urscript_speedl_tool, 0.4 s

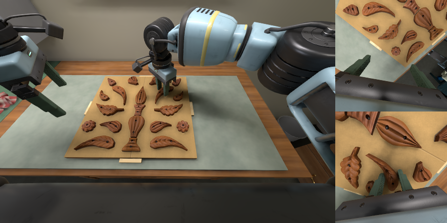R -21 342 353, 0 100 0, -62 0 78, 38. L -289 220 206, 0 100 0, 45 0 -89, 110. Base. Head 0 55. Camera 386, 0 82 57, 100 0 0

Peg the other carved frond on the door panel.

speedl(in_tool([0.041, -0.012, -0.051, 0.00, 0.00, 0.00]), a=5) # right
rq_move(255) # right
speedl(in_tool([0.000, 0.000, 0.000, 0.00, 0.00, 0.00]), a=5) # left
rq_move(0) # left
set_base([0.000, 0.000, 0.000])
set_head([0.00, 0.00])
